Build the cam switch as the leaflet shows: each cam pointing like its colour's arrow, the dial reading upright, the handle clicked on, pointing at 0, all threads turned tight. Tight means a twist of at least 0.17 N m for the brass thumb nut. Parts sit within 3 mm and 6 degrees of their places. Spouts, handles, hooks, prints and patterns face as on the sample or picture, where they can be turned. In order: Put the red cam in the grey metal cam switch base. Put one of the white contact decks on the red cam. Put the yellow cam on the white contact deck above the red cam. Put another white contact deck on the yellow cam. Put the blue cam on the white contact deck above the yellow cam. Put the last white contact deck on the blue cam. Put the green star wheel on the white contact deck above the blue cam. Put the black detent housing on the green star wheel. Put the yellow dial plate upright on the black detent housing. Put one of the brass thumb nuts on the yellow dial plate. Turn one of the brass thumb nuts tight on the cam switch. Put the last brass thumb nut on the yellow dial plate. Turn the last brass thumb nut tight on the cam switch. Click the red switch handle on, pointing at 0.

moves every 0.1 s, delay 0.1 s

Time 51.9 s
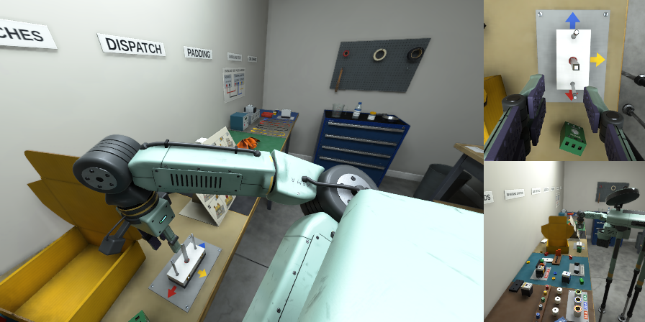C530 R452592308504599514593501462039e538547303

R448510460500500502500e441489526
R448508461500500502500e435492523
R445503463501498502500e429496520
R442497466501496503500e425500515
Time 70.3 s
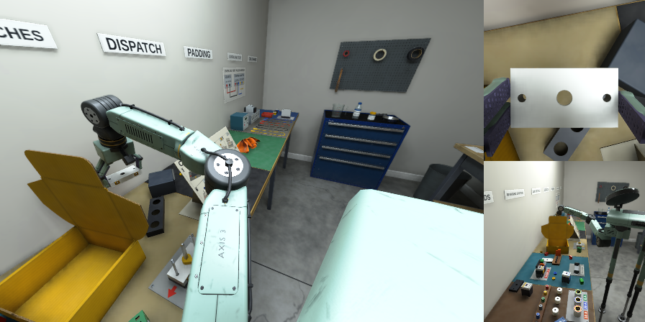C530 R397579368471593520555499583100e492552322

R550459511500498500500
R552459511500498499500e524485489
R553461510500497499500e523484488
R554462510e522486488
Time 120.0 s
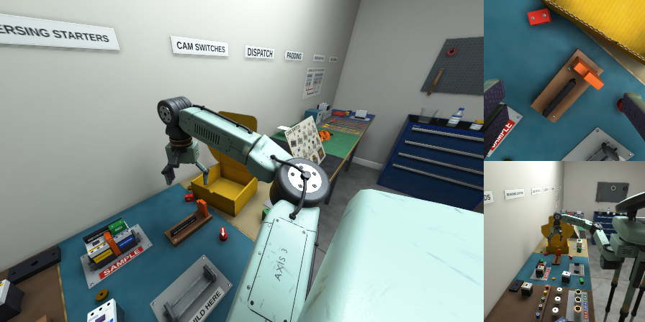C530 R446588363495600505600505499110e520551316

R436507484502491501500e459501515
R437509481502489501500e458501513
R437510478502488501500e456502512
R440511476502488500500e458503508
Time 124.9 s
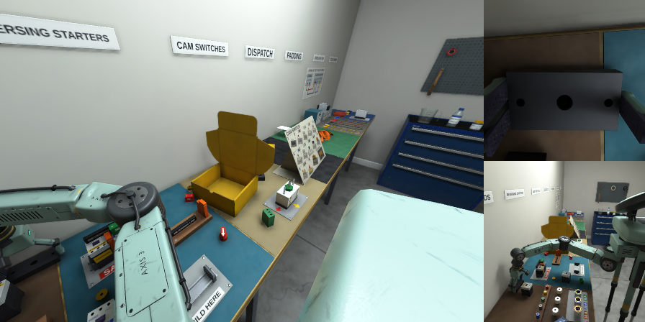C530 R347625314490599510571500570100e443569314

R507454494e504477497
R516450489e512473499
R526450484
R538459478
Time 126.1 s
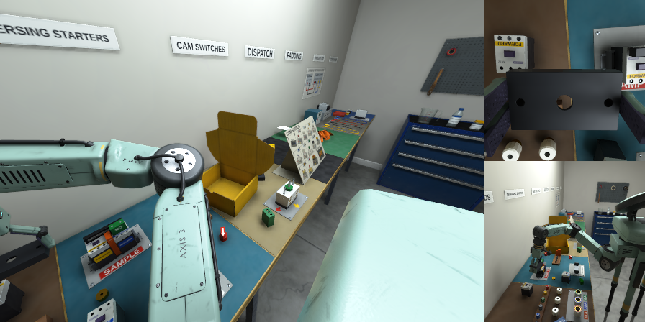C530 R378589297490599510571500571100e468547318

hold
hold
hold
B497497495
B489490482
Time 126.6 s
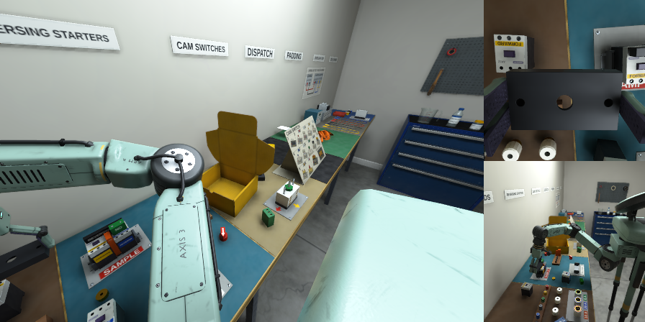C530 R377589297490599510571500571100e468547318

B477481465
R503498501 B467474452
B464471447
B467474451
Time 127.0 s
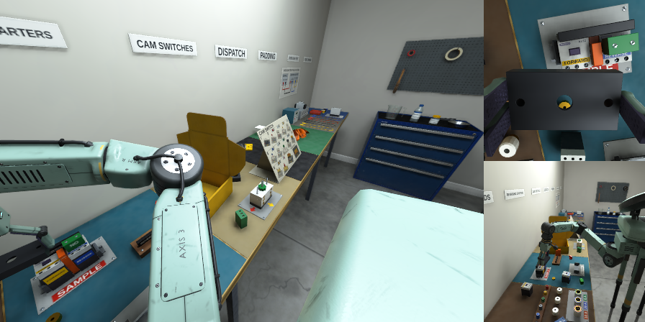C530 R377589297490599510571500570100e468547318

B475480462
B486489479
B494494490
B494491487
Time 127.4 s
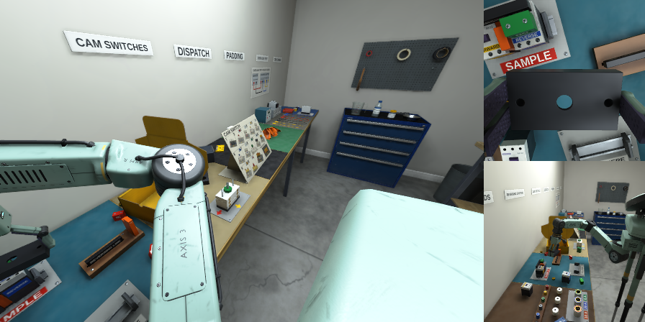C530 R377589297489599509571501571100e467547318

B487482474
B479473462
B474467455
B474467455
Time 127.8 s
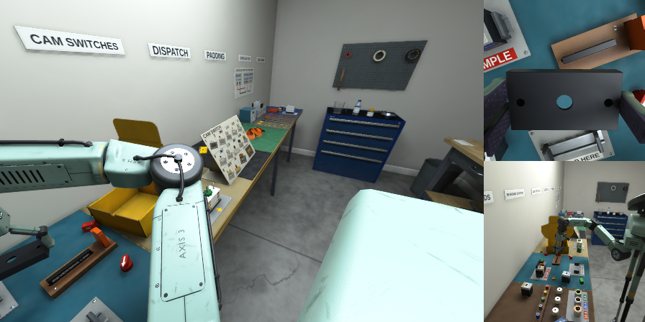C530 R377590297490599510571500570100e468547318

B477471460
B483478470
B490487482
B496495492
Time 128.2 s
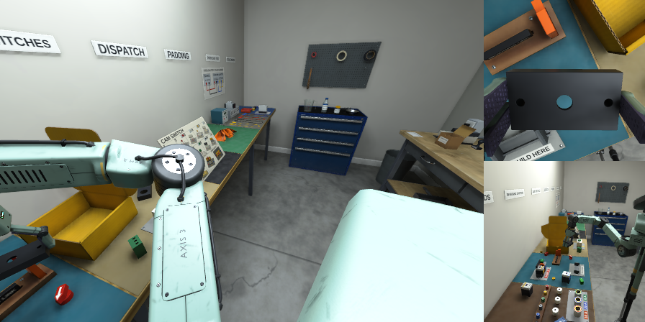C530 R377589297490599509571501571100e466547317

B497493490
B493484480
B487474468
B483468461
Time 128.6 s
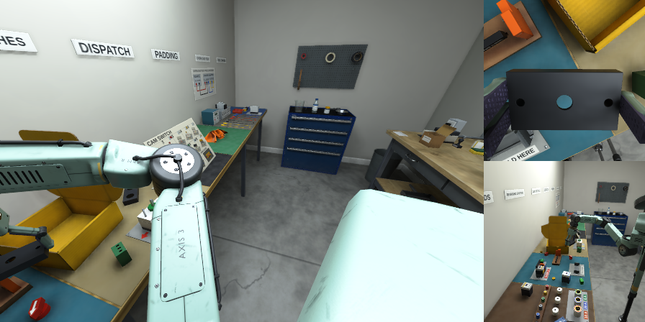C530 R378590297491599510571499571100e465547316

B482466458
B483468459
B485472465
B489479473
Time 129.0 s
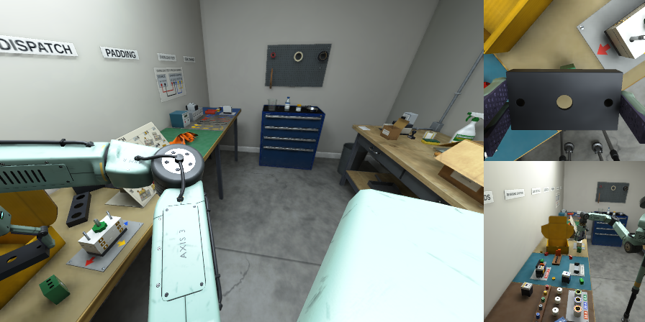C530 R377589297490599510571500570100e465547316

B494488485
hold
hold
hold
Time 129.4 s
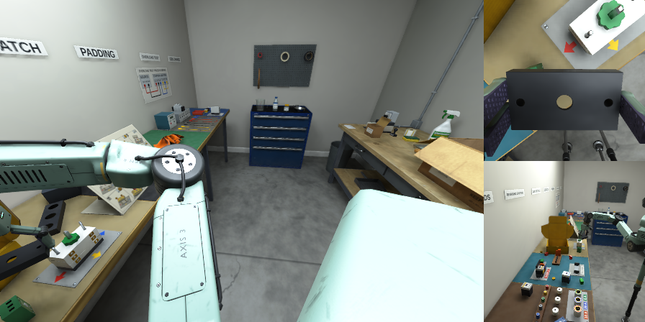C530 R377590297490599510571500571100e468547318

hold
hold
hold
hold
R499498506500496500500
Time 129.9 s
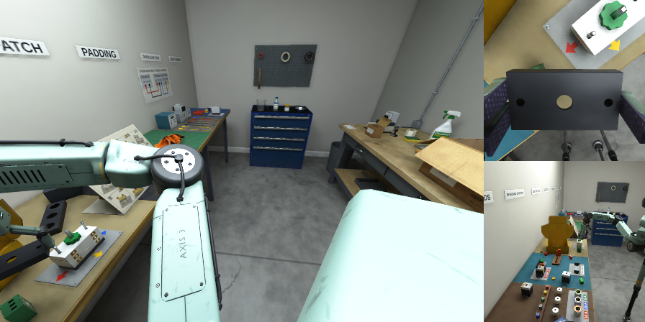C530 R377590297490599510571500570100e468547318

R498499514500491500500
R497501524500484500500
R496502532500478499500
R495503539500473499500e502515506
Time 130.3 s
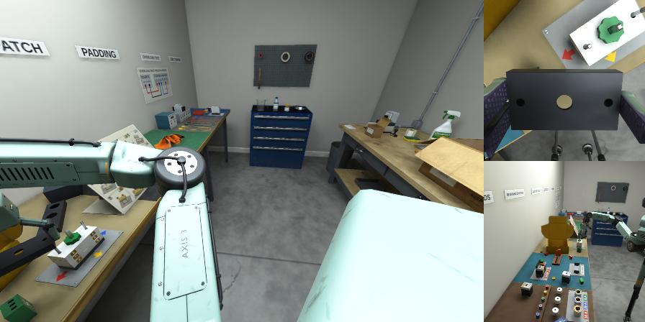C530 R376589303489599508561500580100e469550319

R494504544500470500500e502515506
R495507540500472501500e501515506
R496511532501477501500
R498513520502486501500
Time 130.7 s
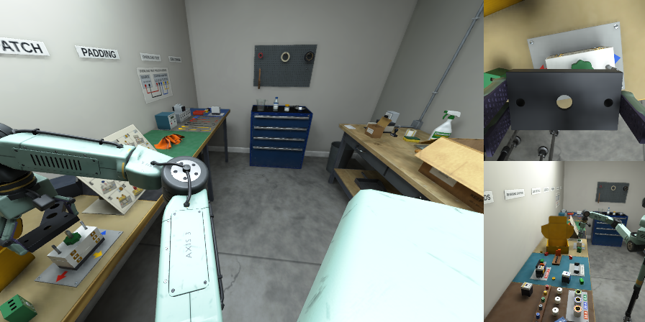C530 R374592321487599501519501598100e468558322

R499513508501494501500
R500508502
R500503500
hold
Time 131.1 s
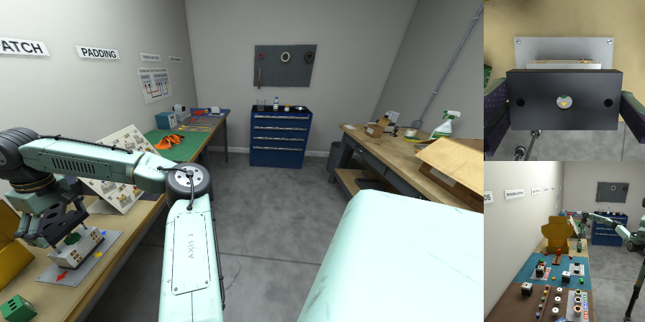C530 R373597325486599501510500599100e469561323

hold
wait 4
R499504499
R499508499
R500510499
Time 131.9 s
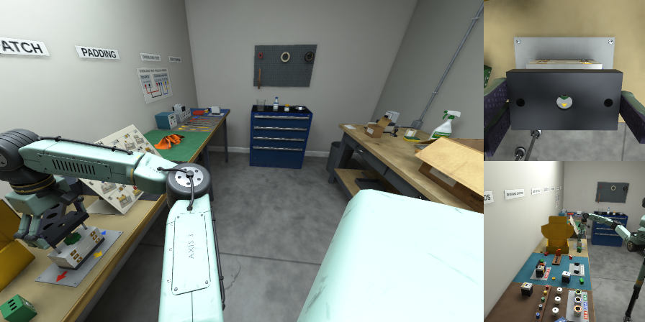C530 R373598325486599501511500599100e469561323

R500509500
R500508500
R500509500
R500509500
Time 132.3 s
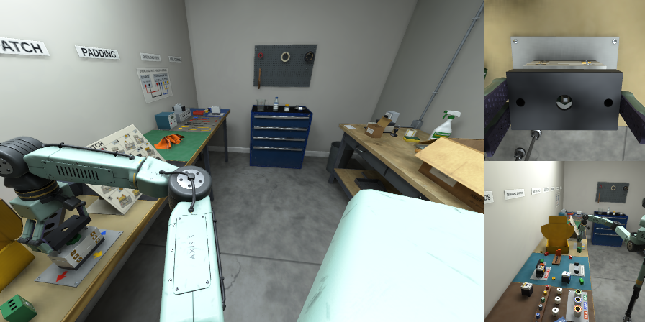C530 R373602325486599501511500599100e469564324

R500508500
hold
R500503500500500499500
hold
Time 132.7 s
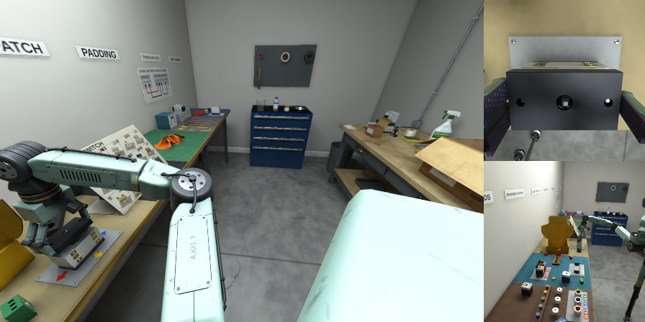C530 R373604325485599501510500599100e470565324

hold
hold
R499503501
hold
hold
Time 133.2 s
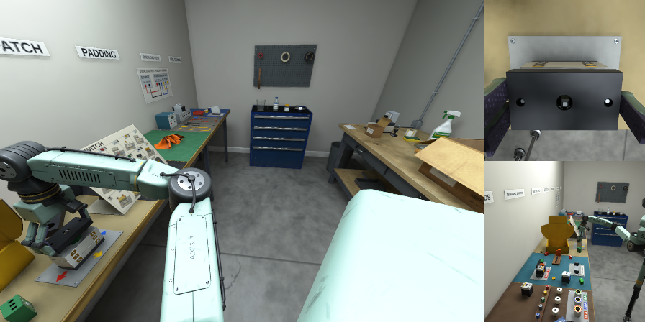C530 R373604325486599501510500599100e469565324

R500499500
hold
hold
hold
R500507500e502499500
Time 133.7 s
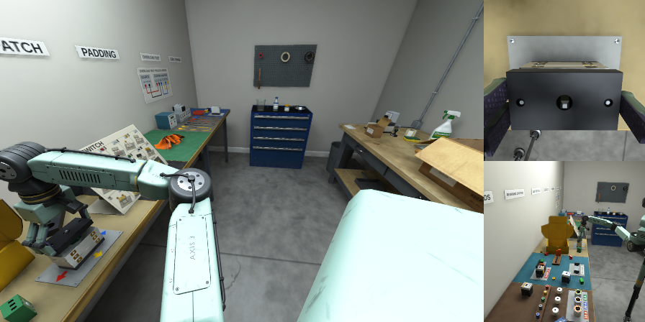C530 R373605325486599501510500599100e469565324

R500513500
R500513500
R500508499
R500504500
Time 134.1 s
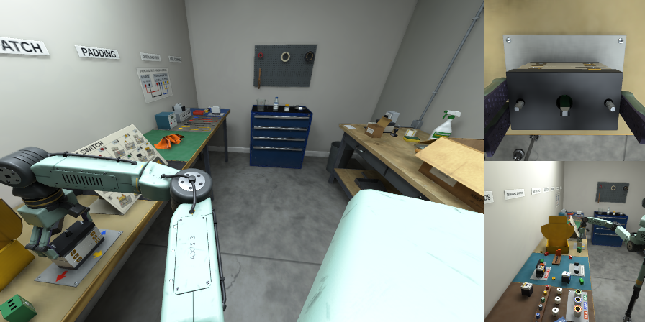C530 R373608325486599501510500599100e470566325

R500501500
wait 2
R500501500500500500510
R500501500500500500508
hold
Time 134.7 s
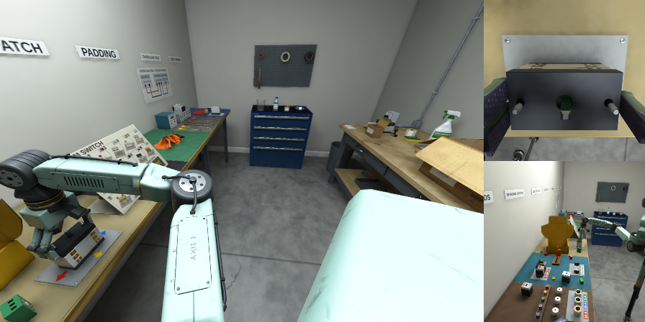C530 R373610325486599501510500599103e470567325

hold
hold
hold
R500490500
R500479500500500500463
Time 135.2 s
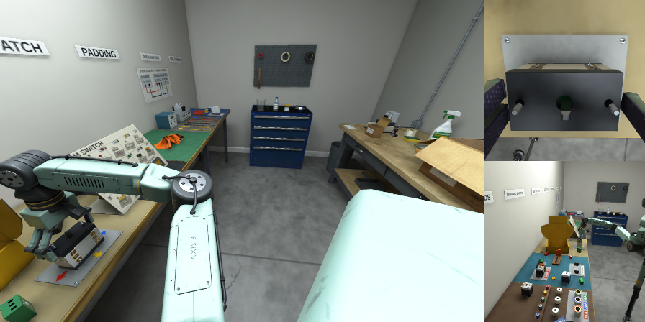C530 R373609325486599501510500599109e470566325

R500466500
R503459498e497478495
R515464488e510478496
R530472477e525484500
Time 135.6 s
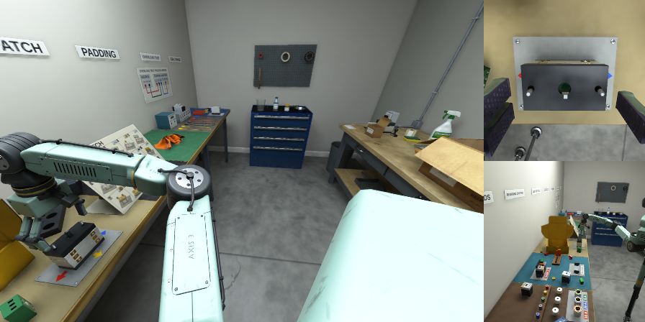C530 R373597324486599501510500599097e469561323

R541486468e536493503
R549495462e544498503
R553501459e545501502
R552501460e542501499
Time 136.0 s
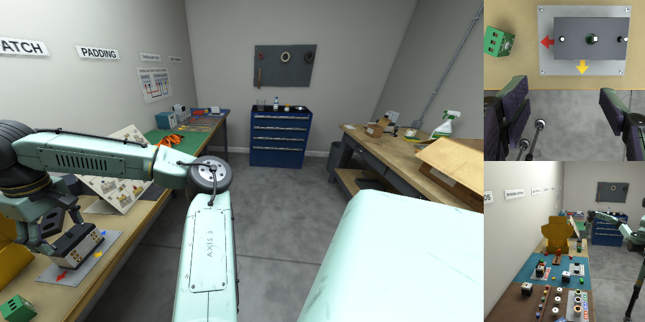C530 R390589312485599502510499599071e484557324

R547500463e537501498
R542501467e531502497
R531501476e522501497
R520501484
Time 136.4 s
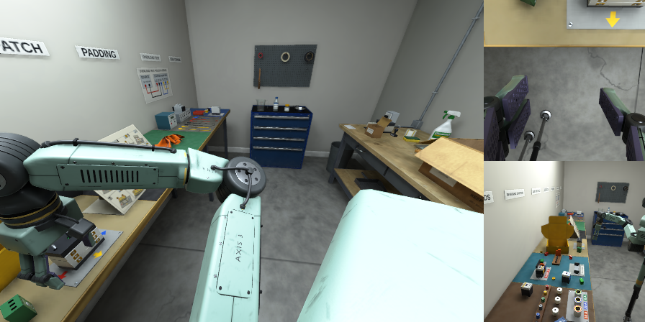C530 R412589295485599503510499599072e503557323

R510501492
hold
hold
R500500500
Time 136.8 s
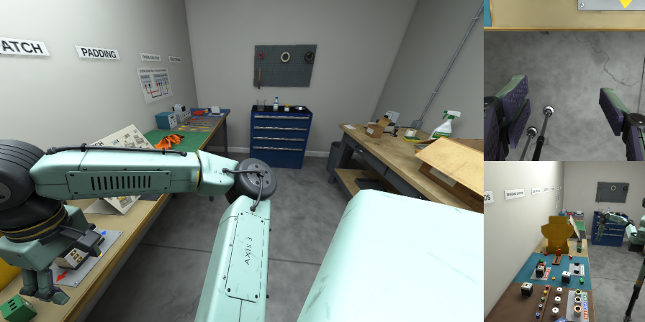C530 R416589292486599502510500599072e504558323

hold
B502499500
B505496500
B509493500
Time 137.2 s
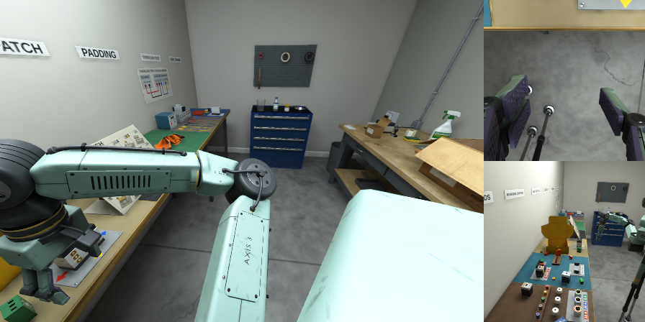C530 R416589292486599501510500599072e504558323

B513489500
B517486500
B521483500
B523481500
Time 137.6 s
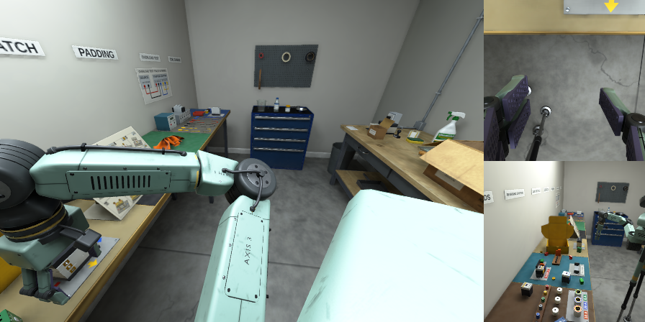C530 R416589292486599501510500599072e504557323

B527478500
B531475501
B533473501
B536471500
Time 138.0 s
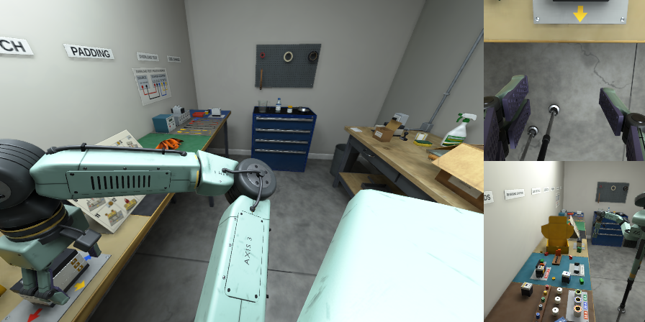C530 R416589292486599501510500599072e505557320

B539469500
B541467500
B544464500
B546462500
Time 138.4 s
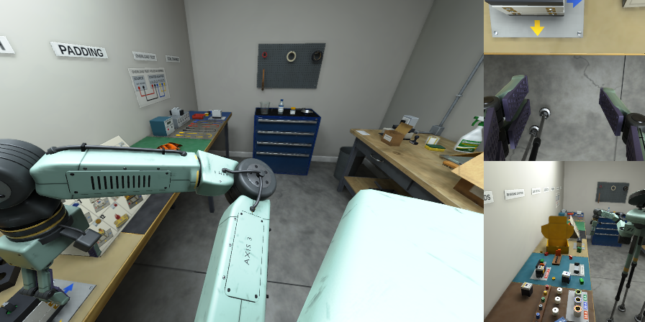C530 R416589292486599501510500599072e505558320

B549460500
B551459501
B552458501
R500500499 B554456500
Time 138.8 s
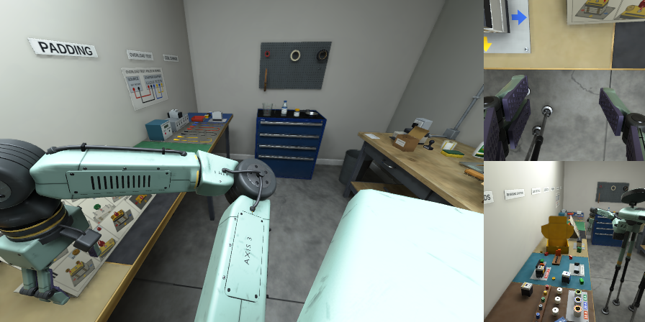C530 R416589292486599501510500599072e505558319

B554456500
B555456500
B555455500
B555455500
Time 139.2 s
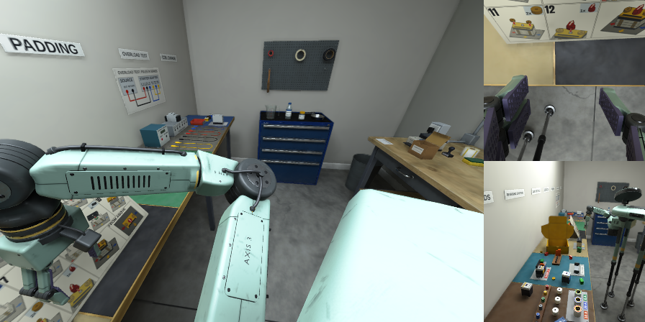C530 R416589292486599501510500599072e505558319

B556454501
B557454501
B556454500
B554456500
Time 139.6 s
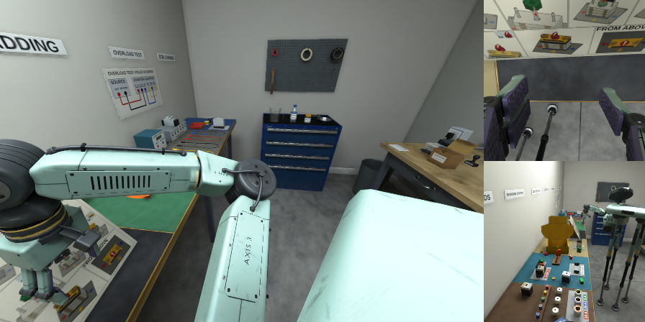C530 R416590292486599501510500599072e504557322

B553457500
B554457500
B552458500
B550459501
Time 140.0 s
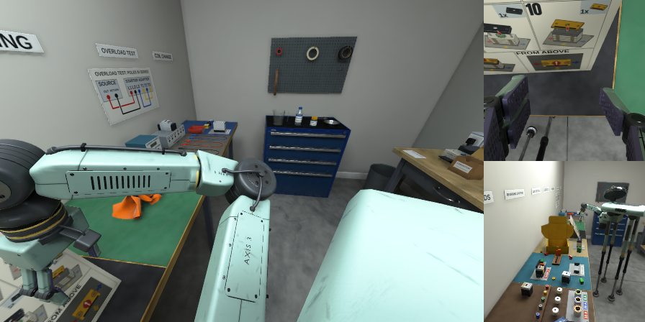C530 R416590292486599501510500599072e505557319

B547461501
B546463500
B544465500
B541467500
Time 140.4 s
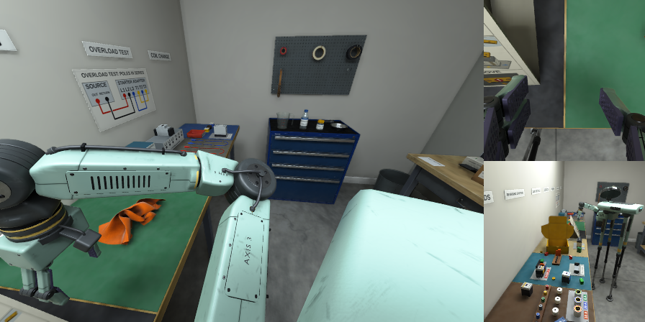C530 R416589292486599501510500599071e505558320

B538469500
B535471500
B532474500
B529476500
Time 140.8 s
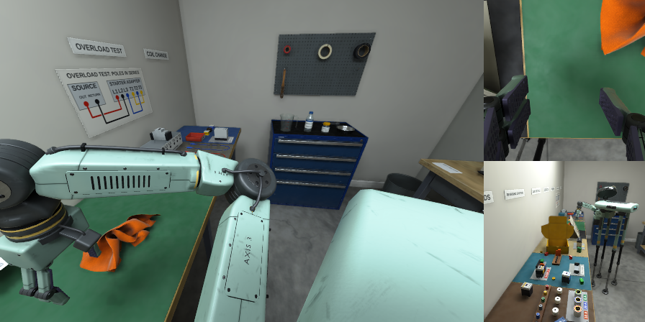C530 R416590292486599501510500599072e504558323

B526479501
B523482501
B519484500
B515487500
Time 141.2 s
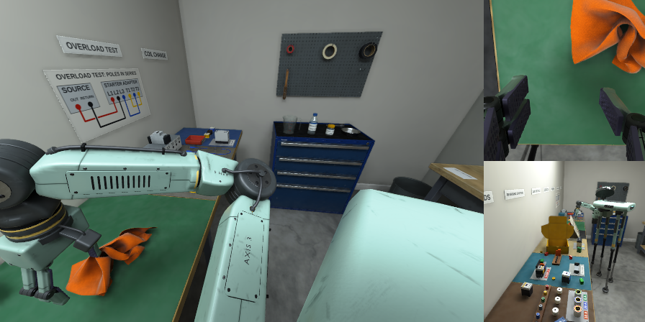C530 R416590292486599501510500599072e505557321

B512490500
B508494500
B504497500
hold
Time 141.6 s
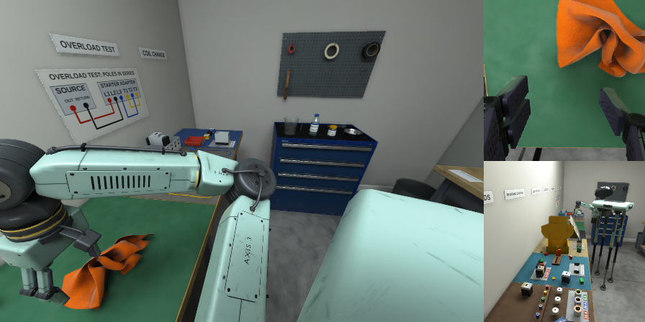C530 R416590292486599501510500599072e504557322

hold
hold
hold
R495499495501496500500
R488500488501491499500
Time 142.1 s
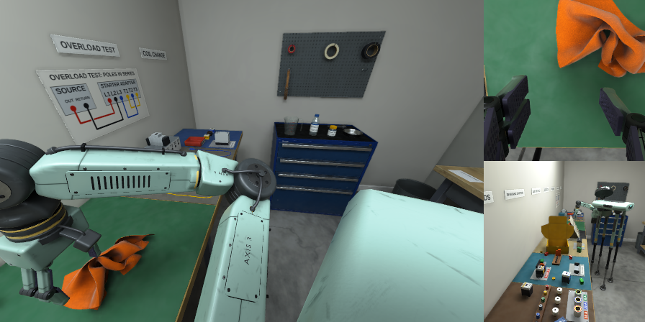C530 R416589292486599501510500600072e503557323

R479503479502484498500
R472507472502479498500
R464508465503473498500e447496501
R459509460503469498500e440495496
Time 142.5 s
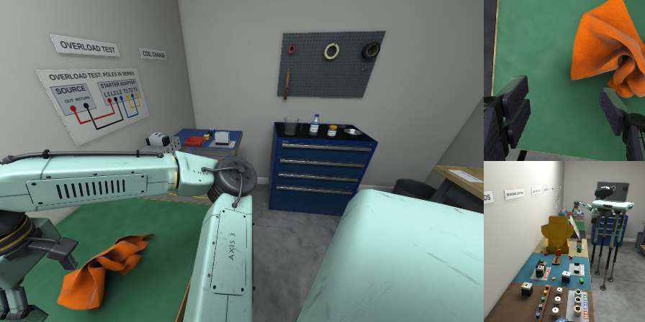C530 R408591284488599501488498599072e491557324

R458509457503467498500e436498492
R457510456503466498500e434502487
R456510456503465499500e435503482
R456510456502465498500e437505477
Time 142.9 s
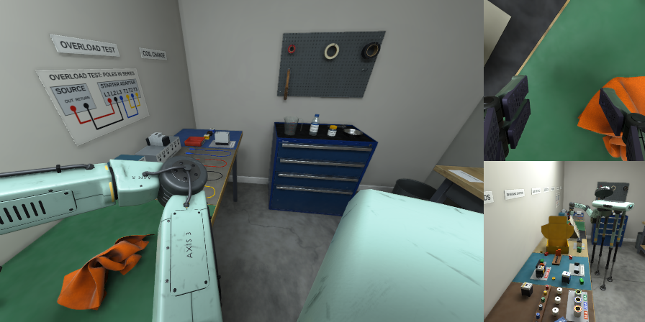C530 R390595265492600501443495582071e463555320

R456510456502466498500e440505472
R455510455502466499500
R456509456501466499500
R455510455501465499500e449509460
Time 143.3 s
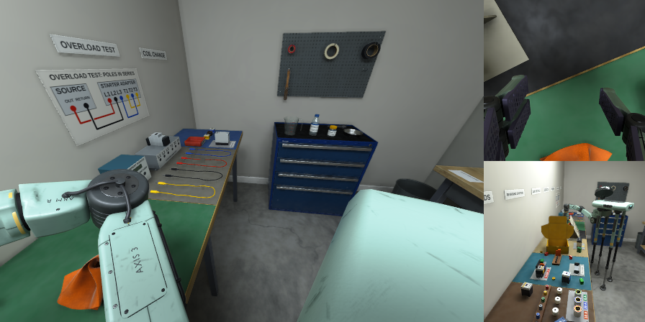C530 R371599246495600501410495543072e437558308

R456510457501466499500e455507457
R457510457501466499500e459508454
R457514458500467499500e461511451
R460518461500469499500e468512453
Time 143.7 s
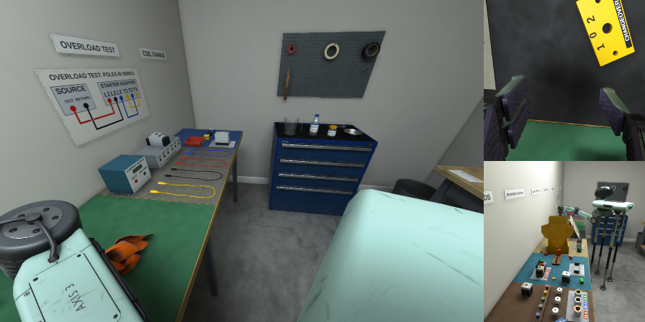C530 R352603226498600500400499492071e416561288

R470527471500477500500e478516466
R480534482500485501500e487518481
R490532493499493501500e494516494
R496523499
